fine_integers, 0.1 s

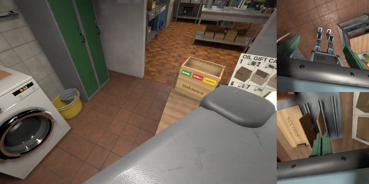R -78 -800 1048, -1 0 -100, 58 -81 -1, 2. L 414 122 1383, 0 0 -100, 0 -100 0, 110. Base. Head -33 44. Camera 93 -45 1438, 60 -39 -69, -54 -84 0
-7775,-79998,104757,-29863,-9619,113,171,41404,12182,138282,-31410,-12,-2,11000,0,0,0,-5753,7684

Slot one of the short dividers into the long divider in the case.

-7771,-80006,109775,-29849,-9617,97,10,41423,12174,138271,-31414,-12,0,11000,8,5,1,-5725,7665
